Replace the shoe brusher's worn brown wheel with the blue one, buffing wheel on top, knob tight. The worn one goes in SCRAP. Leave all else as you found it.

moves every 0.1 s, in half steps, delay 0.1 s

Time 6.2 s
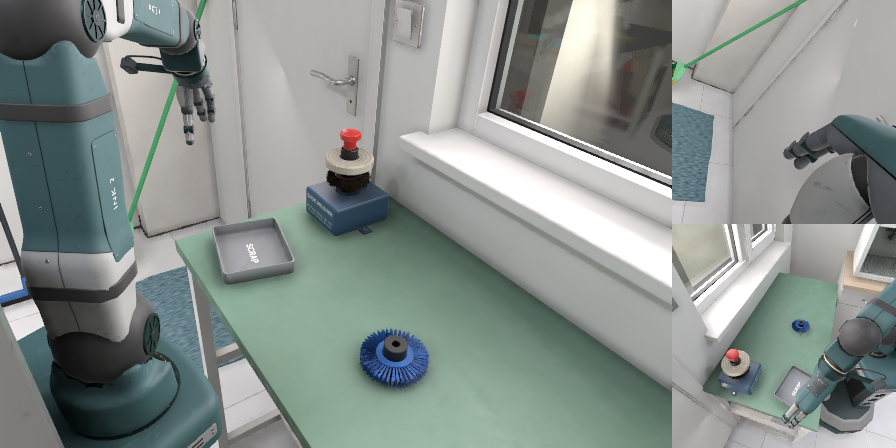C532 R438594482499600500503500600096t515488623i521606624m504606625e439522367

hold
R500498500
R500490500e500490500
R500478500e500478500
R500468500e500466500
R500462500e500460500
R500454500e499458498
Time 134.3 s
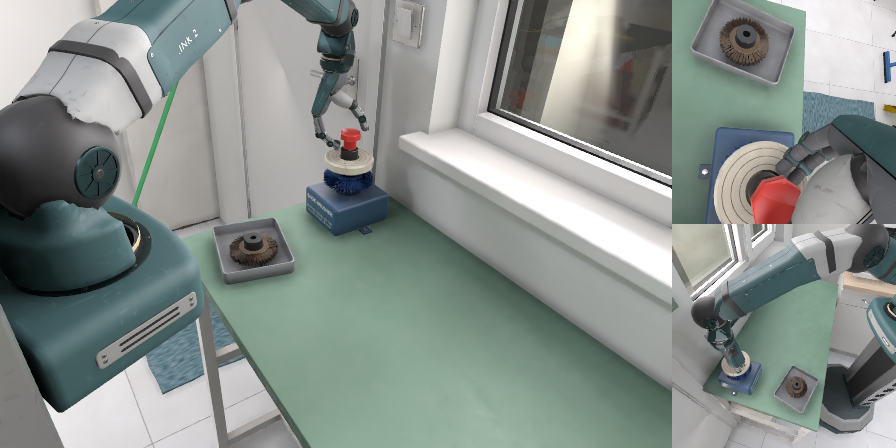C532 R512603500560580495420560506055t515512624i521581625m504582625e470516427

Rt500512500i500488500m500488500
R500498500500502500500t500507500i500497500m500497500
R500496500t500504499i500498499m500498499
R500496500500506500500
R501498502500524500500t500504499i499495499m500496499
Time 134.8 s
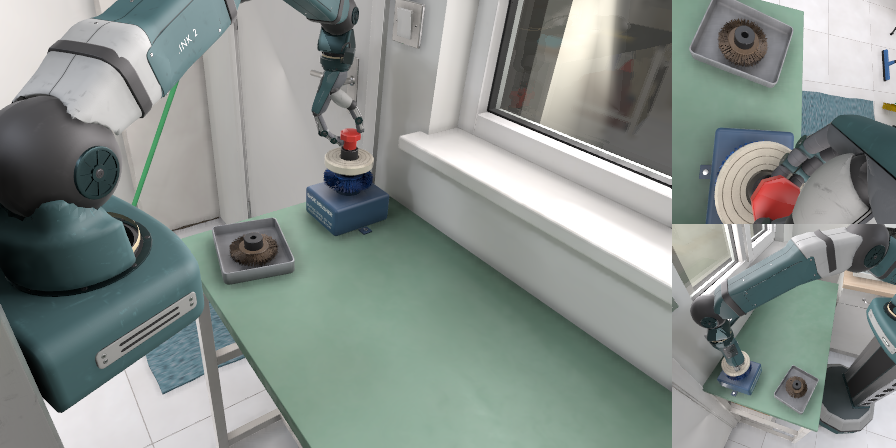C532 R512602500560580494421560508034t515524624i521572625m504573625e470515427

R501500504500546500500t500504499
R503500508500574500500t501505499i500495499m500496499
R506500508500598500500t501505499i500495499m500495499
R508500509500608500500t501505499i500494499
R510500508500610500500t500505499i499493499m501494499
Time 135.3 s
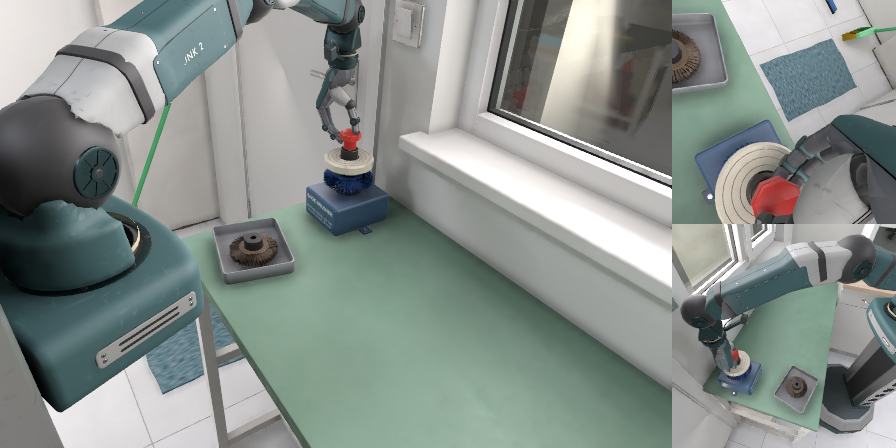C532 R512602501541580455446560559028t515528623i521570625m504573625e473525430

R511500505500610500500t500506499m501493499
R513500501500606500500t501507499i499492499
R511500498500586500500i499491498
R508500494500562500500t501508498m500492498
R505500494500536500500i499489497m500491497
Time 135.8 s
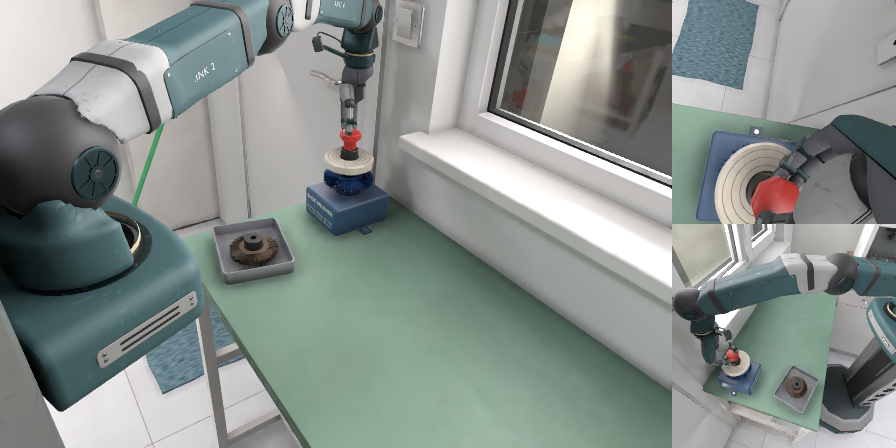C532 R512602502497580440504560580027t515529623i521570625m504573626e476532430

Rt501509497
Rt502510497i499488497m500490497
Rt503511497
Rt502509498i500491498m500492498
Rt501503499i500497499m500497499
Rt500499500i500501500m500501500
R503502493500500500500t500496500i499503500m500503500
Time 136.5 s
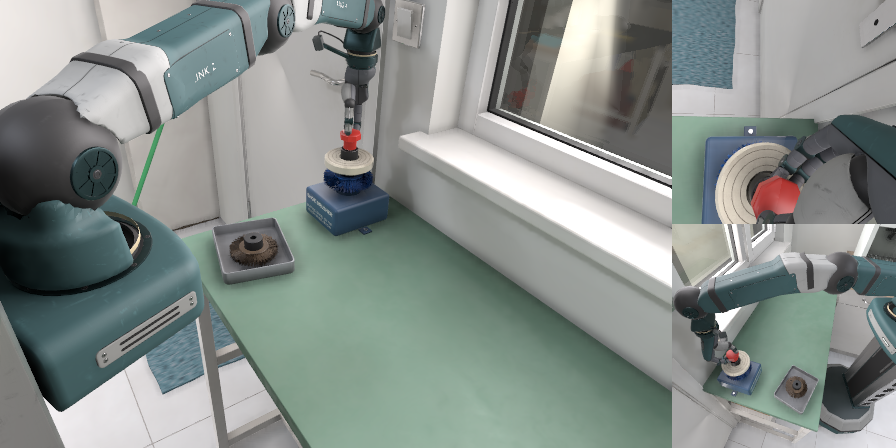C532 R512602501491580441512560579028t515529623i522571625m504573625e477532430

R502504496500498500500t500494500i499504500m500505500
R502504496t500480501i499514500m500515500
R502504499502498499500t500480502i500515500m500511500
R500502500513498494500t500487501i500510500m501505500
R498498497525498487500i500502500
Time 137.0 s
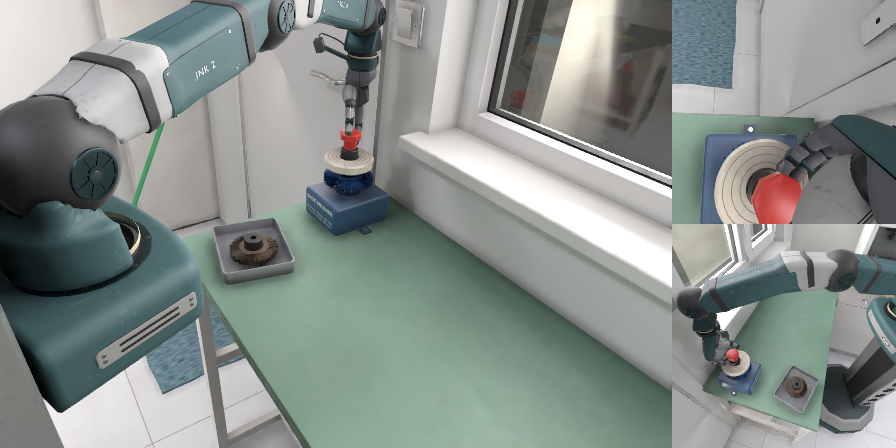C532 R513603501492581442512559580062t514510624i521586626m504587625e477531430

R495494493538498481500t501500500i500498500
R494496492548496474500m500499500
R494498492556496471500
R493498490551496472500
R493498490543494475500
